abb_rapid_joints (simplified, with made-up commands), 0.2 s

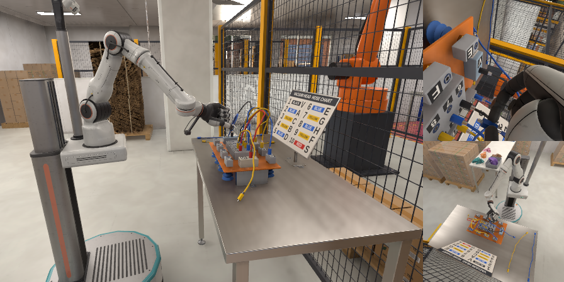R joints 39 25 110 -67 -64 -11, 704 -259 1081, 86 -28 -41, 29 96 -5, 0, tips 26 51 155, 30 78 157, 9 64 89, -15 61 79, -31 59 72. Torso joints 588. Base. Camera 205 -1385 1368, 31 91 -28, 95 -32 -1
MoveAbsJ [38.8,25.1,110.2,-67.4,-64.2,-10.9], v10, fine, tool0;
g_MoveTo 0.0;
Set_thumb [25.8,51.3,154.9];
Set_index [30.0,78.3,157.0];
Set_middle [9.2,63.9,89.1];
Set_ring [-14.8,61.2,78.9];
Set_little [-31.3,59.1,71.9];
Set_torso [588.0];
Set_base [0.0,0.0,0.0];

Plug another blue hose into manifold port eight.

MoveAbsJ [36.6,25.0,116.8,-47.5,-60.4,-29.4], v400, fine, tool0;
Set_thumb [29.3,75.0,141.9];
Set_index [30.4,56.7,143.4];
Set_middle [9.2,63.9,89.2];
Set_ring [-15.1,61.5,78.4];
Set_little [-30.5,59.0,72.3];
Set_base [0.0,0.1,0.0];
